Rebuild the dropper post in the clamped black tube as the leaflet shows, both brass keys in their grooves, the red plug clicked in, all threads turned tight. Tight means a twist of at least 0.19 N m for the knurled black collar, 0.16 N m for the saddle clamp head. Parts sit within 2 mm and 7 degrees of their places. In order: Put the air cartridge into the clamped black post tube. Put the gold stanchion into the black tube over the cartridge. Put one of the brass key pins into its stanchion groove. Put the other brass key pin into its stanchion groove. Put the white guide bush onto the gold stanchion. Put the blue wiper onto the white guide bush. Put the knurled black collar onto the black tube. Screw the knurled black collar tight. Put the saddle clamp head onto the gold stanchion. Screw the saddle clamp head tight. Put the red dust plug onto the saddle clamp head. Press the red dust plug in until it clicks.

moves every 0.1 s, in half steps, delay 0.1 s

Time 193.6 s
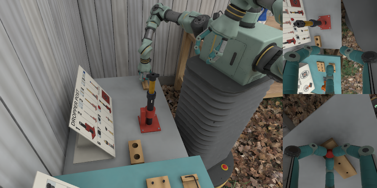C541 R509696511500600500557500418014t500484632i513507632m488507632e532595562 L563584401471596503580523555050t500533646i529484647m471483646e593535331

R500446490
R495424472499500504500
R489404449498500511500
R481386424495500514500
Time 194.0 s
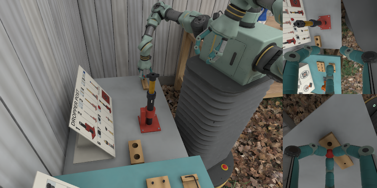C541 R509689509500600500557500418014t500484632i513507632m488507632e534593564 L563584401471596503580523555050t500533646i529484647m471483646e594535331

R477374409496500517500
R475368401496500517500
R474366400495500518500e440500460
R475366398495500518500e432494447 Le491506499
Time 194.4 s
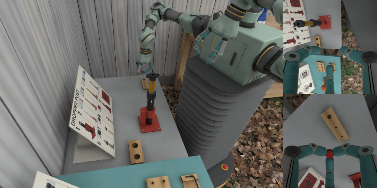C541 R505671497491600498557503418014t500484632i513507632m488507632e531592562 L563584401471596503580523555050t500533646i529484647m471483646e594535331

R475364398495500518500
R477366398496500517500
R480366394495500514500
R486372389497498512500
